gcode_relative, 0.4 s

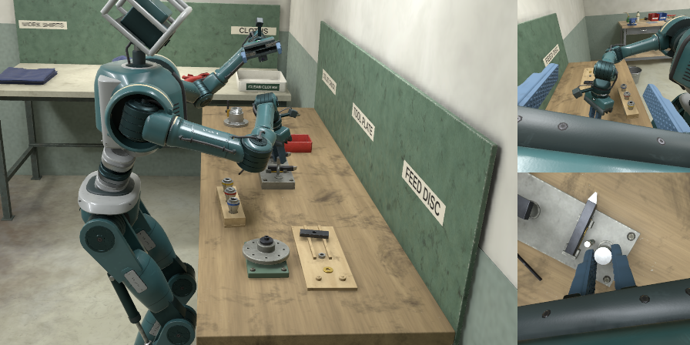R 464 78 96, 27 21 -94, 64 -77 1, 20. L 412 270 399, -2 -100 -7, -96 4 -28, 110. Base. Camera 215 -1731 758, 9 93 -36, 100 -9 4

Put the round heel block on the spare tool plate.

T1 G91 G1 X-0.8 Y-0.5 Z-17.9 A0.0 B0.0 C0.0 S10.7
